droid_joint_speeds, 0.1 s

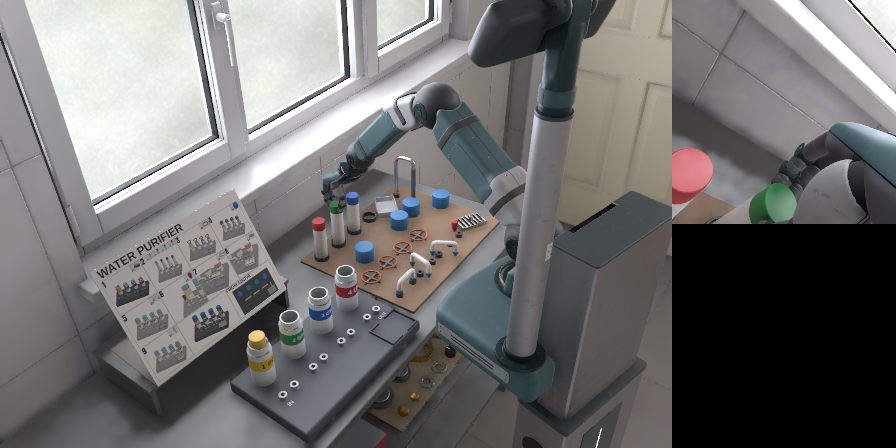R joints 2 50 85 7 0, 734 -3 151, 0 0 -100, 100 -3 0, 29, tips 15 25 124, 22 69 125, 3 69 125. Torso joints 695. Base. Camera -541 889 1166, 67 -47 -57, -61 -79 -6

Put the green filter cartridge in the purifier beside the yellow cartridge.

[0.04, -0.48, 0.56, -0.08, -0.03, 0.85, 0.000, 0.000, 0.000, -0.006, -0.011, 0.000, 0.000, 0.000, 0.000, 0.000, 0.000, 0.000, 0.00]
